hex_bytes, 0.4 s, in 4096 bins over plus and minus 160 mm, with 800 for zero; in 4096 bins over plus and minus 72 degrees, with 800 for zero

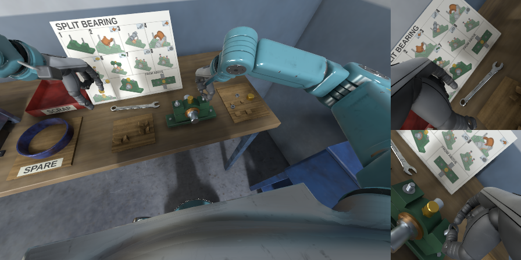R 31 339 363, 0 100 0, -43 1 90, 6, tips 18 31 107, 18 61 108, 6 45 63. L -293 269 288, 0 100 0, -1 0 -100, 40, tips 16 -9 124, 15 -84 126, 6 -43 74. Base. Camera 449, 0 85 53, 100 0 0

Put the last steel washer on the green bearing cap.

8017E88217FF80080FFFF800800800800800800800800800800800800800800800969800800800800800800800800800800800800
